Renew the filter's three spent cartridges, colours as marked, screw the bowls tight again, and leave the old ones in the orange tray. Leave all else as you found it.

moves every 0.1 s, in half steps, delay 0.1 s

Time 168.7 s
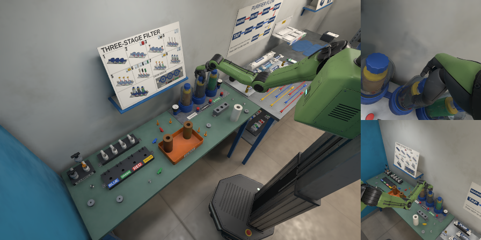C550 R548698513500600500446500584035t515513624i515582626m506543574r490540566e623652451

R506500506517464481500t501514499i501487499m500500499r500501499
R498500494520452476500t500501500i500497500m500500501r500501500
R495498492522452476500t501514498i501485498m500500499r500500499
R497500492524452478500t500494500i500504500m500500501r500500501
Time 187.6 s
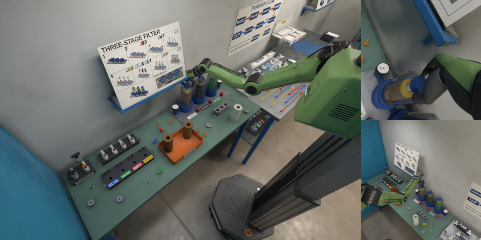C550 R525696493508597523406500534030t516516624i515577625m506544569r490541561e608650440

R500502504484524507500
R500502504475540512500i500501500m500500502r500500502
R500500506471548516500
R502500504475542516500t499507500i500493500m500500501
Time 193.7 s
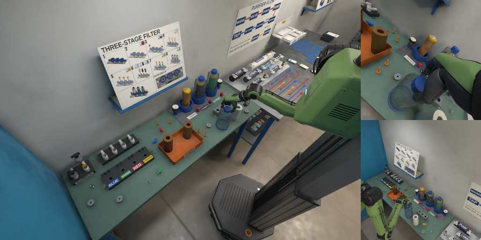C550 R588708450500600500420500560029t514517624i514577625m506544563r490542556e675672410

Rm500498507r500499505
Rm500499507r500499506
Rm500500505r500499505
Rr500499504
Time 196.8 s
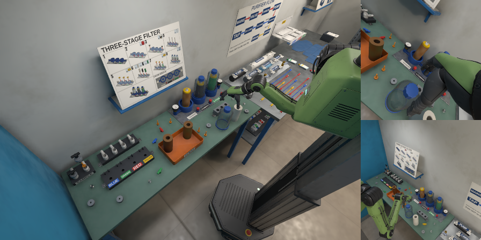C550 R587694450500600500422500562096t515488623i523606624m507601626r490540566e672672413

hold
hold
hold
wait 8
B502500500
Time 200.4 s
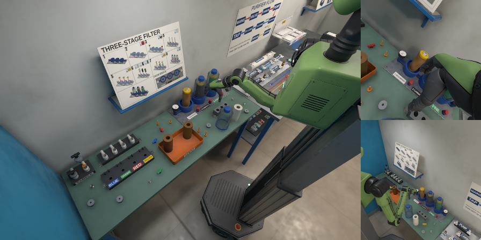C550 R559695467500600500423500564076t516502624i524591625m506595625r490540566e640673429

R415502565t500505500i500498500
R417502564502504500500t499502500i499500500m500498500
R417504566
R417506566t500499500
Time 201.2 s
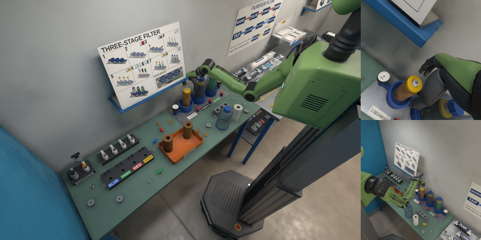C550 R526699492500600499426501567071t515504624i524590625m506590625r490540566e608663444

R494562506502496502500
R502560500
R502548500500498500500
R500528500
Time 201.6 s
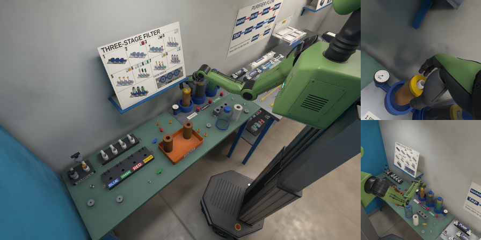C550 R524711494500600500425500566071t515504624i524590625m506590625r490540566e608663443

hold
hold
Rt500504500i500495500m500496500
Rt500512500i500487500m500488500
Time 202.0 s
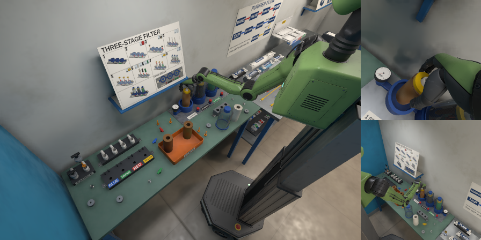C550 R524714494500600500425500566069t515505624i524588625m506589625r490540566e608663443

Rt500512500i500487500m500488500
Rt500511500i500494500m500489500
Rt500499500i499500500m501500500
Rt501510499i499495500m500497499r500500499
Rt501521497i499489499m500491498r500500497
Rt502529494i499485498m499487497
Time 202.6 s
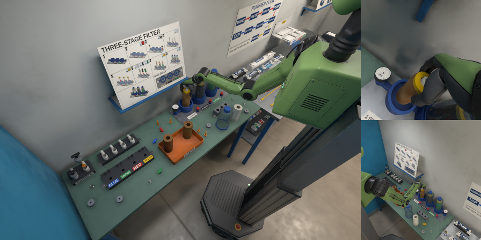C550 R524714494500600500425500566051t515513624i524579626m506579625r490540565e608663443

Rr500500497
Rt502530493i498483497m500485496r500500497
hold
Rm500485496r500500497
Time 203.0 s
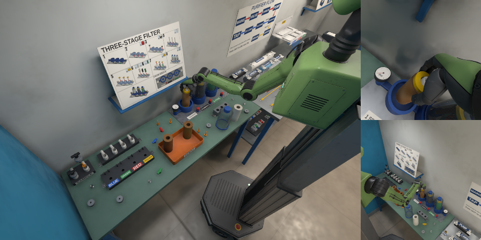C550 R524714494500600500425500566049t515514624i524578626m506578625r490540561e608663443

hold
R500498498r500501497
R500484500
R500468500
R500456500500502500500r500501498
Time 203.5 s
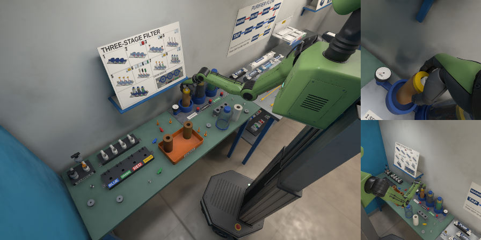C550 R524712494500600500425500566049t515514624i524578626m506578625r490541558e608663443

R500450500
R498432500500502500500
R498414500500504500500
R500402500500504500500
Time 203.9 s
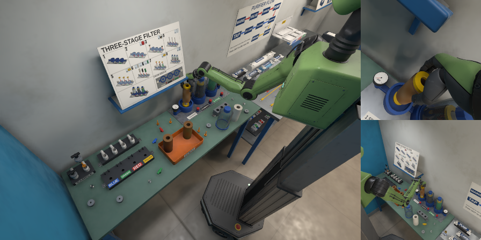C550 R524699494500600500426500567049t515514624i524578626m506578625r490542556e607662445

R500398498500504500500
R500400498500504500500
R502412498
R511436489
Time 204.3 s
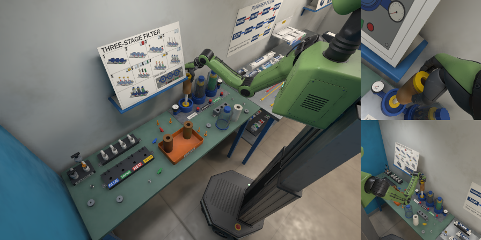C550 R524679494500600500428500569049t515514624i524578626m506578625r490542556e603659448

R522466478
R537504463
R549532452500496500500
R554556446500494500500
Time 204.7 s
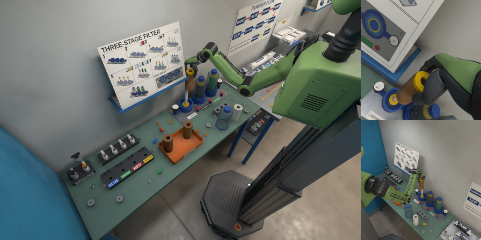C550 R530675488500600500428500569049t515514624i524578626m506578625r490542556e609663445

R550564450500494500500
R539558461500494498500
R526544472500494498500
R511524485
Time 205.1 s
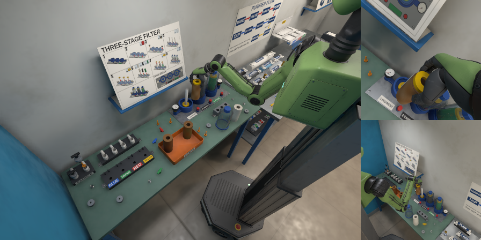C550 R540687479500600500424500565049t515514624i524578626m506578625r490542556e621669437

hold
R498500498
hold
hold
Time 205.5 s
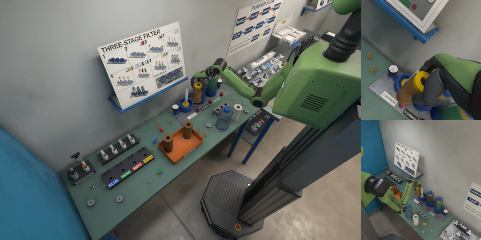C550 R541689478500600500424500565049t515514624i524578626m506578625r490542556e622669436

hold
B498500504
B492500516
B483500533
R502496496 B475499549
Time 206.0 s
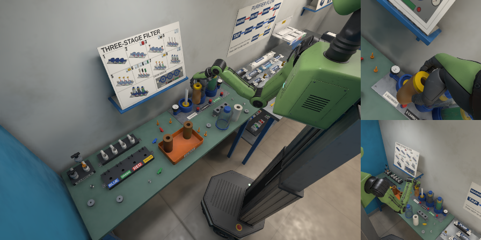C550 R538689473501600500421501561049t515514624i524578626m506578625r490542556e621669434

R504494494 B468498561
B464498568
B463498570
R500498500500500500500 B464498568
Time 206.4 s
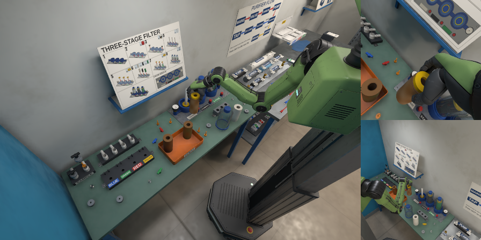C550 R534689447500600500411500545049t515514624i524578626m506578625r490542556e622669425

B468498562
R498500500 B474499551
B481499536
R498502502 B490499519
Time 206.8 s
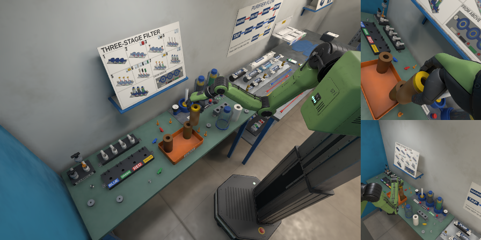C550 R534688426500600500405500531049t515514624i524578626m506578625r490542556e624669418

hold
R498502504
hold
hold
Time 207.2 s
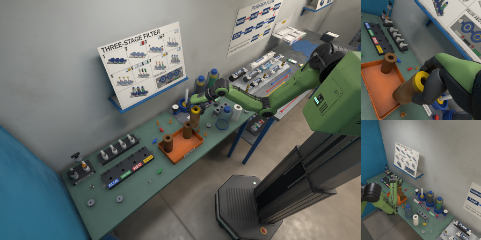C550 R533689425501600500405501530049t515514624i524578626m506578625r490542556e624669418

hold
R493496480500492500500
R479500459500484502500
R465510440500476502500
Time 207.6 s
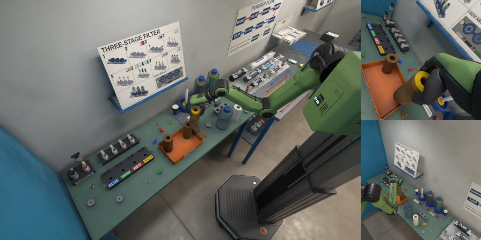C550 R532689421500600500403500525049t515514624i524578626m506578625r490542556e623669415

R461522429500472500500
R460536427500472500500
R465546434500474500500
R476546450500482500500
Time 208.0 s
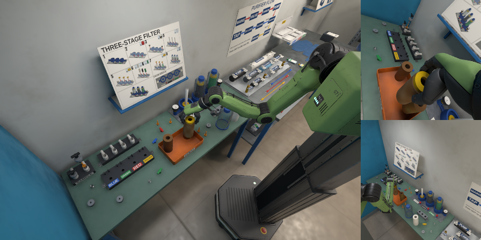C550 R524696407500600500400500505049t515514624i524578626m506578625r490542556e618669404

R483534465500488500500
R493518480
hold
R500500498
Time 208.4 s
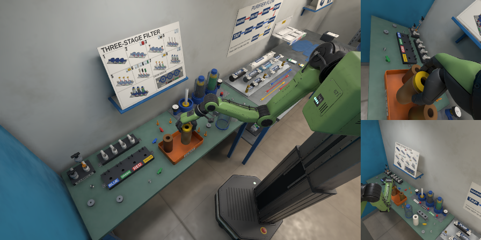C550 R521701403500600500400500499049t515514624i524578626m506578625r490542556e617668401

hold
R500502500
R496520506500502502500
R493544511500504502500
R495568510500504500500
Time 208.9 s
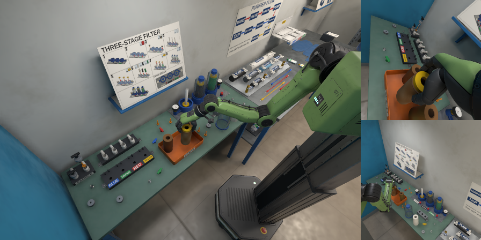C550 R521704403500600500400500500049t515514624i524578626m506578625r490542556e617668402

R496580506
R500574502500502500500
R500558500
R500538500
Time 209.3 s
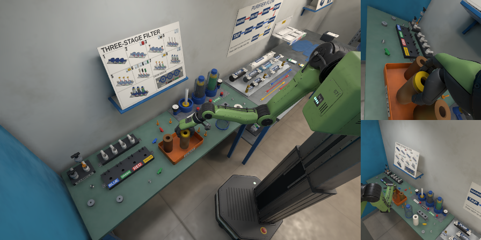C550 R520719404500600500400500502049t515514624i524578626m506578625r490542556e618668403

R500524500
R500510500
hold
hold
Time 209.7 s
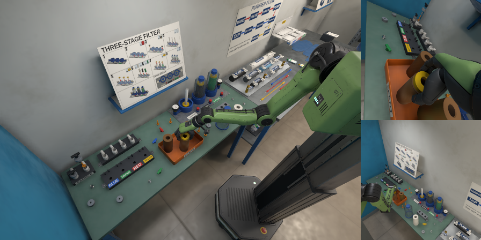C550 R520724404500600500400500502049t515514624i524578626m506578625r490542556e617668403

Rt502522496i499487498m499489497r500501500
Rt501508499i500496499m500496499
Rt500499500i500501500m500501500r500499500
Rt500498500i500502500m501502500r500499500
Rt500497500i500503500m500503500
Rt500497500i500504500m500504500
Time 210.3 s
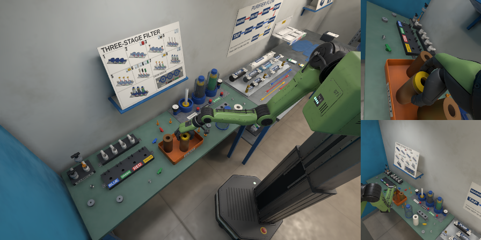C550 R520724404500600500400500502055t515511624i524580626m506581625r490542556e617668403

Rt500493500i500507500m500507500r500499504
Rt500495500m500505500r500499507
Rt500498500r500499508
hold
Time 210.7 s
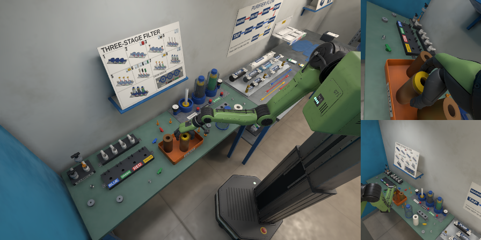C550 R520724404500600500400500502066t515506624i524587626m506587625r490541562e617668403

Rr500500503
R500488498r500500502
R500476498
R502470498
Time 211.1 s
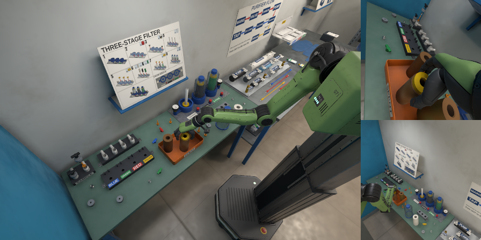C550 R520721404500600500400500502066t515506624i524587626m506587625r490540566e617668403

R502474500
R500484500
R500494500
hold
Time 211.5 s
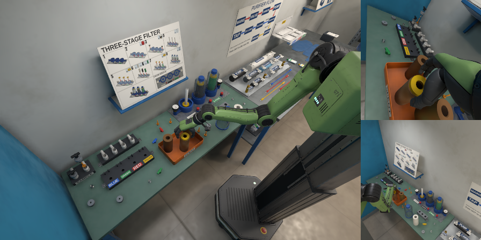C550 R520718404500600500400500502066t515506624i524587626m506587625r490540566e618669403

Rt500504500i500496500m500496500
Rt500512500i500488500m500488500
Rt500512500m500488500
Rt500502500i500499500m500499500
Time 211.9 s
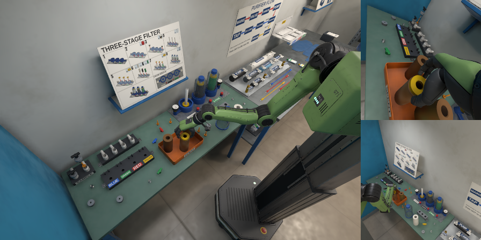C550 R520718404500600500400500502048t515515625i524578626m506577625r490540566e618669403

Rt500507499i499498499m500498499r500500499
Rt501514498i499495499m500494498r500500497
Rt501517497i499492499m500491498
Ri499492499r500500497
Rt501516497i499490499m500490498r500500497
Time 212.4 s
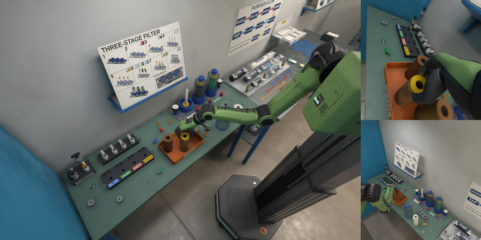C550 R520718404500600500400500502045t515518624i524578625m506577625r490541563e618669403

hold
Rr500500497
R500496500
R500484500t501517497i500492499r500501497
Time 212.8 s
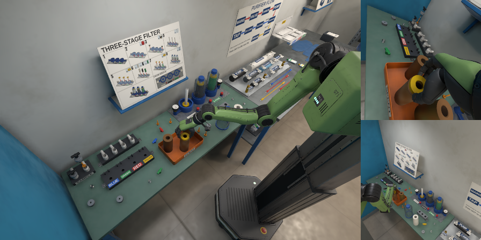C550 R520718404500600500400500502044t515517624i523577625m506577625r490541560e618669403

R504468504
R522456520500506500500
R539454539500514500500i499492499m500492498r500501498
R554460554500520500500
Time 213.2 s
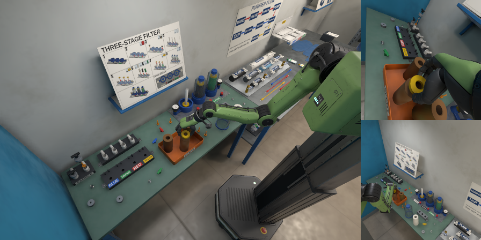C550 R523711407500600500400500505044t515517624i524577625m506576625r490542557e622670405

R563466564500524500500
R569470569500526498500
R567472569500528498500
R565474567500530500500
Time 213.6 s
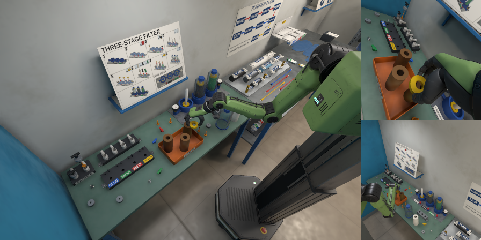C550 R536703420500600500403500523044t515517624i524577625m506577625r490542556e633672415

R563476564500528500500
R552480552500524498500
R537484539500518498500
R520492521500510500500
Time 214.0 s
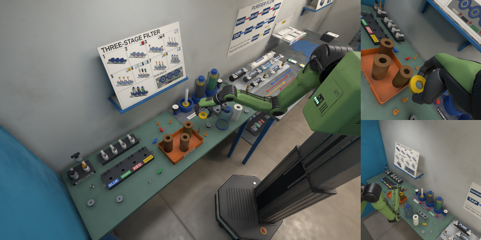C550 R548699432499600500409500541044t515517624i524577625m506577625r490542556e643671426

hold
hold
R498498500
B500500499
